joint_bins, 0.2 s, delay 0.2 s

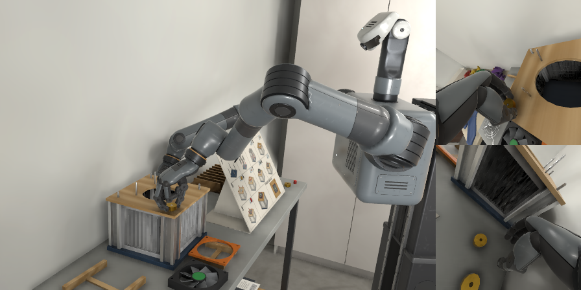R joints 65 56 -83 62 123 -43 -67, 671 -308 46, 8 -11 -99, 42 90 -7, 43, tips 17 17 124, 26 77 125, 6 77 124, -13 40 67. L joints 110 37 -116 104 70 -67 124, 607 26 195, 0 1 -100, -89 -46 0, 20, tips 18 -27 123, 25 -63 125, 6 -65 124, -13 -40 61. Torso joints 746. Base. Camera 501 1084 697, -1 -96 -29, -100 0 6

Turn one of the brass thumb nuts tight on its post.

128 128 128 128 128 128 128 116 128 128 128 128 128 128 128 128 128 128 128 128 129 145 116 127 120 194 53 15 128 127 128 128 128 128 128 128 128 128 127 127 128 128 128 128
